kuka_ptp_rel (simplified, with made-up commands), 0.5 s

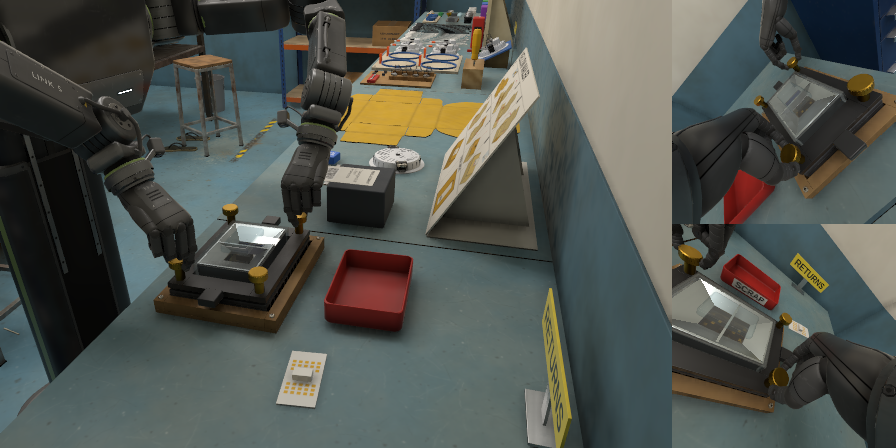R joints 118 38 -142 137 40 -63 119, 422 -154 76, -1 0 -100, 100 -7 -1, 10, tips 13 23 104, 12 56 105, 5 36 60, -9 34 54, -18 33 49. L joints 98 33 -116 96 115 -36 -35, 501 42 76, 0 2 -100, -13 99 2, 11, tips 13 -22 104, 13 -55 105, 5 -36 59, -8 -34 53, -18 -33 48. Torso joints 660. Base. Camera 929 -600 473, -43 77 -47, 87 49 -1

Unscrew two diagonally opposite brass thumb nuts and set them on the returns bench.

R: PTP_REL {A1 -0.52, A2 12.86, A3 0.75, A4 -4.78, A5 6.72, A6 24.42, A7 -46.80}
R: GRIP(0.0)
R: SET_index({index_x 0.9, index_y -1.9, index_z -0.3})
R: SET_middle({middle_x 0.1, middle_y 0.1, middle_z -3.2})
R: SET_ring({ring_x 0.1, ring_y -0.1, ring_z -2.8})
R: SET_little({little_x 0.2, little_y 0.3, little_z -2.8})
L: PTP_REL {A1 4.16, A2 -1.73, A3 -4.39, A4 11.20, A5 -52.63, A6 -4.76, A7 80.93}
L: GRIP(0.0)
L: SET_index({index_x 0.0, index_y -0.9, index_z 0.4})
L: SET_middle({middle_x 0.1, middle_y -0.1, middle_z -2.9})
L: SET_ring({ring_x 0.1, ring_y 0.2, ring_z -3.1})
L: SET_little({little_x 0.0, little_y -1.1, little_z -2.8})
